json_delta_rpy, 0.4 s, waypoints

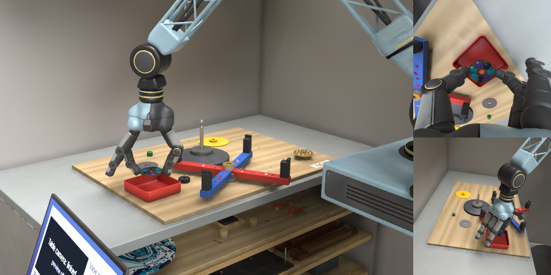R 611 379 79, 1 2 -100, 64 77 2, 54, tips 0 -40 176, 30 100 175, 0 37 178, -30 102 174. Camera -523 1038 559, 77 -57 -29, -59 -81 0

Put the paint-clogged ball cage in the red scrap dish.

{"arm": {"position": {"x": -2.9, "y": 1.8, "z": -34.0}, "rotation": {"roll": 0.0, "pitch": 0.0, "yaw": -0.5}, "grip": 0.25, "thumb": {"thumb_x": 0.0, "thumb_y": 10.4, "thumb_z": -1.8}, "index": {"index_x": 0.0, "index_y": 0.6, "index_z": -0.3}, "middle": {"middle_x": 0.0, "middle_y": -15.9, "middle_z": -3.1}, "ring": {"ring_x": 0.0, "ring_y": 6.4, "ring_z": -4.3}}}
